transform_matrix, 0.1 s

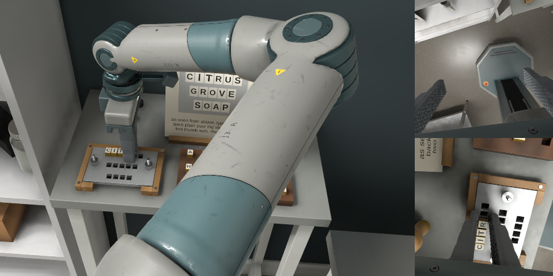R 582 -96 931, 0 0 -100, -99 -14 0, 19. L 331 162 1233, 0 0 -100, 0 -100 0, 128. Camera 6 -332 1611, 69 9 -72, 19 -98 6
right matrix: 0.137 -0.991 0.001 0.582 -0.991 -0.137 0.003 -0.096 -0.003 -0.002 -1.000 0.931; gripper: 0.019
left matrix: 1.000 0.000 -0.002 0.331 0.000 -1.000 0.000 0.162 -0.002 0.000 -1.000 1.233; gripper: 0.128

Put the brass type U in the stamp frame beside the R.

right matrix: 0.137 -0.991 0.003 0.582 -0.991 -0.137 0.004 -0.096 -0.003 -0.003 -1.000 0.948
left matrix: 1.000 0.002 -0.002 0.331 0.002 -1.000 0.000 0.161 -0.002 0.000 -1.000 1.233
